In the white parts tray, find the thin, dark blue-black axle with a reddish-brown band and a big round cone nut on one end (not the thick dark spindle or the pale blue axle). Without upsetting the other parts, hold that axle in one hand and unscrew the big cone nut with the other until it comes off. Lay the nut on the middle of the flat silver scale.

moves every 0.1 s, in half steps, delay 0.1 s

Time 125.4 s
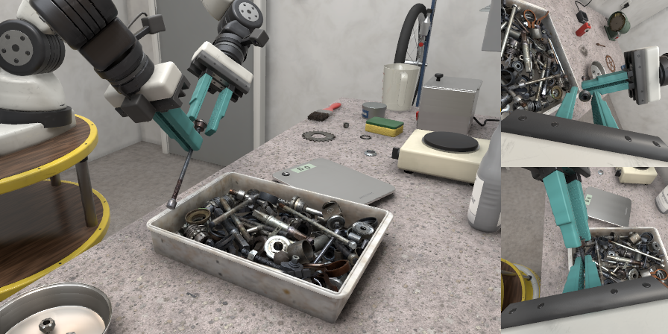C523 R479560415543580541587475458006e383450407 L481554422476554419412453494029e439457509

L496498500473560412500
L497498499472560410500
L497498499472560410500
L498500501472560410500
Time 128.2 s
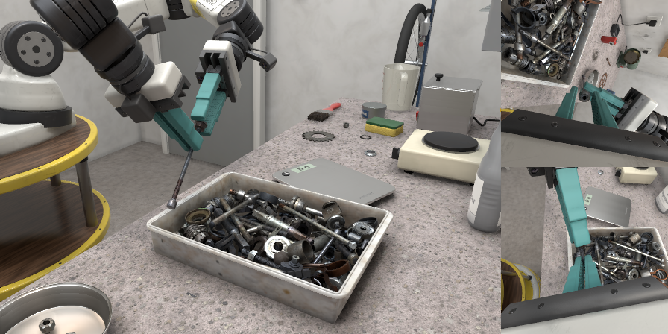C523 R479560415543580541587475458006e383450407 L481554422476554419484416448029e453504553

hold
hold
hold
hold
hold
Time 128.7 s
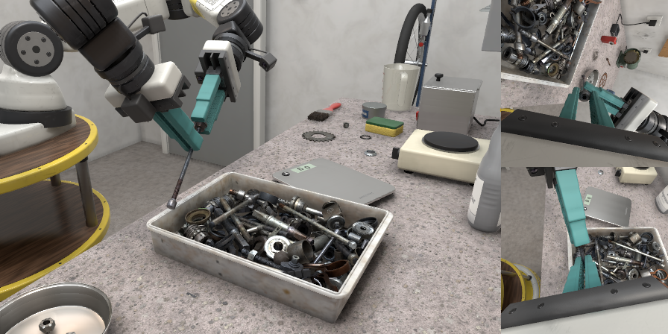C523 R479560415543580541587475458006e383450407 L481554422476554419484416448021e453504553

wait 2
L497498499511474539500
L497498499524450575500
L497498499527440588500
L497498499527440588500e490434470
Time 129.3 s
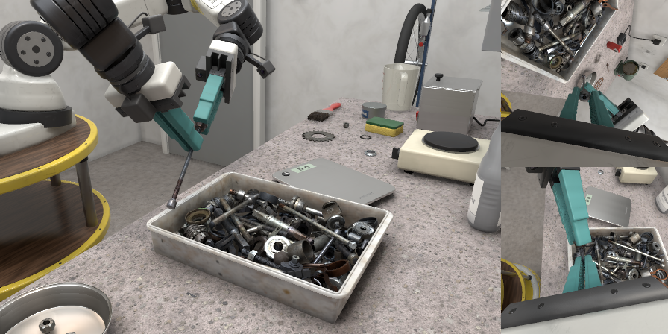C523 R479560415543580541587475458006e383450407 L481554422476554419527424441021e452496550

L496500501529440588500
L497498499529442588500
L497498499527442588500
L497498499528442590500
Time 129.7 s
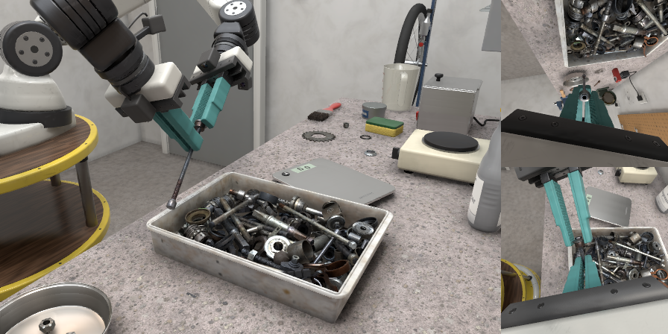C523 R479560415543580541587475458006e383450407 L481554422476554419588476458021e449483543

L496500500530442589500
L496498500529440588500
L496498501529440588500
L498498501527442588500
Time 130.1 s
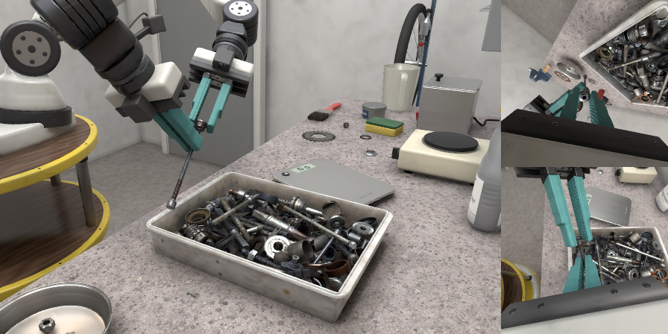C523 R479560415543580541587475458006e383450407 L481554422477554419593536497021e447475537

L497498499527442588500
L497498499527440588500
L497498499527440588500
L498500501527440588500
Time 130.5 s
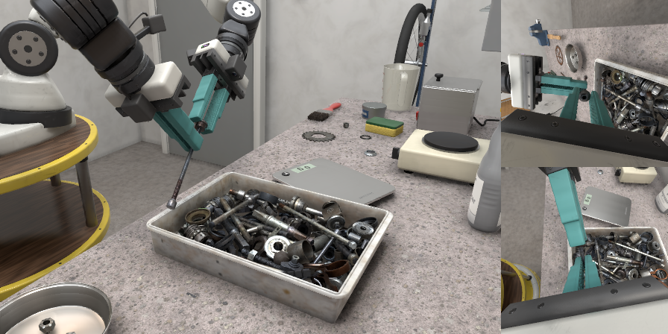C523 R479560415543580541587475458006e383450407 L481553422476554419542580542021e444467528

L498500501527440588500
L498498501527440588500
L497498499528440590500
L497498499528440590500
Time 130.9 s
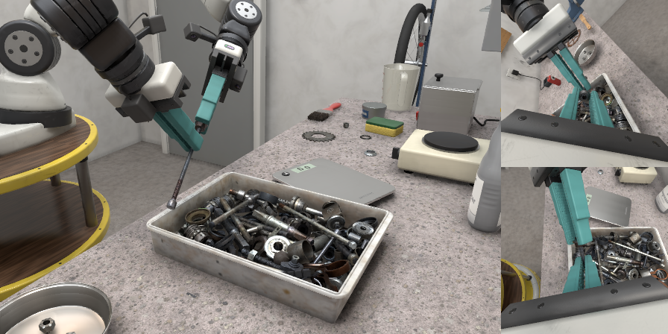C523 R479560415543580541587475458006e383450407 L481553422476554419454567558021e441461518

L498500501527440588500
L498500501529440588500
L496500501529442588500
L496498500527442588500
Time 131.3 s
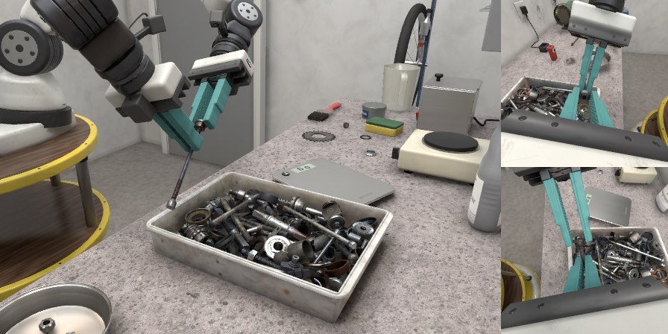C523 R479560415543580541587475458006e383450407 L481553422477554419406507532021e440458512

L498498501528440590500
L498498501528440590500e501498480
L498498501527440588500e501500482
L496500501527440588500
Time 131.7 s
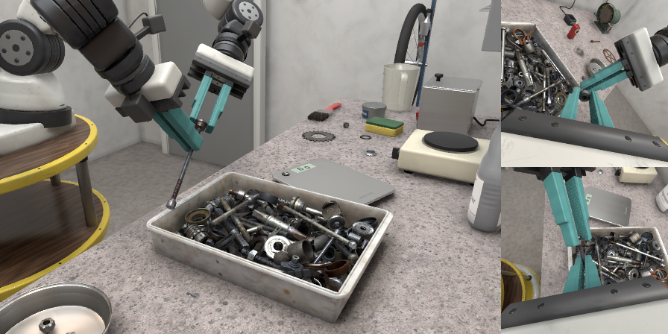C523 R479560415543580541587475458006e383450407 L481553422476554419414449491021e439457508

L496500500528440590500
L497498499528440590500
L498498501527440588500
L498498501525444583500
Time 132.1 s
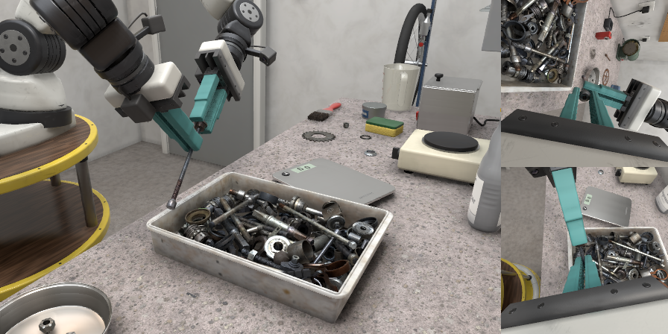C523 R479560415543580541587475458006e383450407 L481553422476554419487416448021e438456503

L497496503517466552500
L499494507507488519500
hold
hold
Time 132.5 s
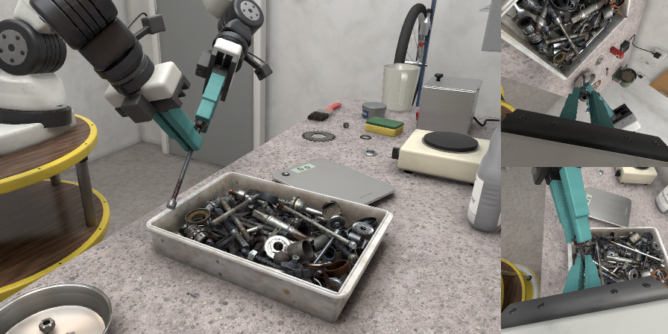C523 R479560415543580542587475458006e383450407 L481553423476555420525423441021e437455502

hold
L500494504
L503490512
R497500497498496501500 L511490522501504497500
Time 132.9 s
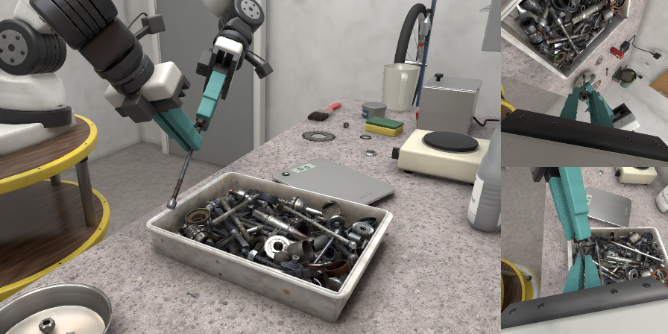C523 R479560415543580542587475458006e383450407 L481552424476555420525423441021e437455502

R496502491494490500500 L520494529506508493500
R494508479489482500500 L533506528510514487500
R490512470486474502500e524516501 L541518522515520483500
R488516464482470503500 L547526520517524482500
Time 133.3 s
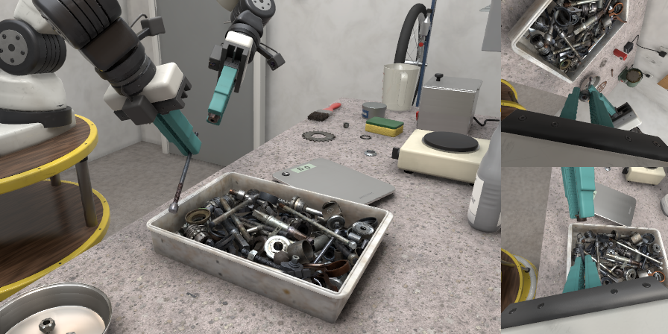C523 R478561410537583541592473472006e386452407 L488553430473562426512426434021e440457501

R489514463480468504500 L549528521518524480500
R489514461480466504500 L549528521518524480500
R489514461482466503500 L551528520520524479500
R489514461482468503500 L551528520520524479500
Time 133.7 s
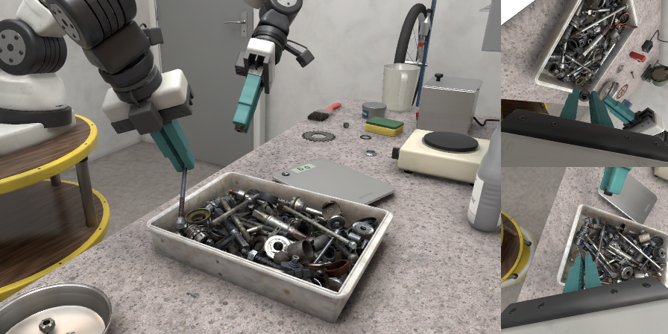C523 R476565402525590536596473500006e390455406 L500560435470575441488436424021e446464495

R489516461482468503500 L552528522518524480500
R491514461482468503500 L552528522518526480500
R491514461480468504500 L554528521520526479500
R491514461479468502500 L553526519520524479500
